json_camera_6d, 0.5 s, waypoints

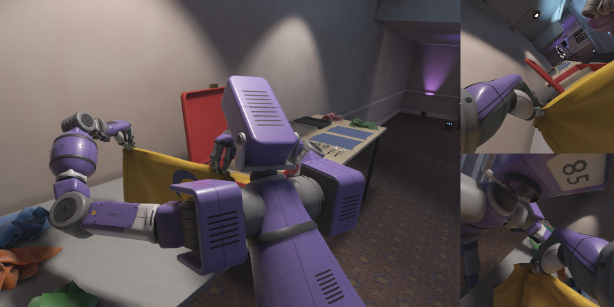R -21 51 992, -24 97 -3, -38 -12 -92, 0, tips 12 38 125, 22 50 125, 3 53 126, -13 49 122. L -350 -26 1135, 17 66 73, -41 72 -55, 0, tips 17 -40 125, 22 -53 127, 6 -49 125, -12 -47 122. Base. Camera 604, 9 -95 -31
{"right": {"position": [-0.021, 0.051, 0.992], "rotation": [0.894, 0.214, -0.394, -0.376, -0.122, -0.919], "gripper": 0.000, "thumb": [0.012, 0.038, 0.125], "index": [0.022, 0.050, 0.125], "middle": [0.003, 0.053, 0.126], "ring": [-0.013, 0.049, 0.122]}, "left": {"position": [-0.350, -0.026, 1.135], "rotation": [0.894, 0.211, -0.395, -0.415, 0.721, -0.555], "gripper": 0.000, "thumb": [0.017, -0.040, 0.125], "index": [0.022, -0.053, 0.127], "middle": [0.006, -0.049, 0.125], "ring": [-0.012, -0.047, 0.122]}, "base": [0.000, 0.000, 0.000]}

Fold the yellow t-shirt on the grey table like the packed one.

{"right": {"position": [-0.045, 0.106, 0.968], "rotation": [0.895, 0.212, -0.394, -0.389, -0.066, -0.919], "gripper": 0.000, "thumb": [0.022, 0.088, 0.094], "index": [0.018, 0.023, 0.110], "middle": [0.005, 0.037, 0.117], "ring": [-0.012, 0.048, 0.122]}, "left": {"position": [-0.375, 0.029, 1.111], "rotation": [0.895, 0.212, -0.393, -0.418, 0.705, -0.573], "gripper": 0.000, "thumb": [0.023, -0.088, 0.095], "index": [0.017, -0.022, 0.109], "middle": [0.005, -0.036, 0.117], "ring": [-0.012, -0.048, 0.122]}, "base": [0.000, 0.000, 0.000]}
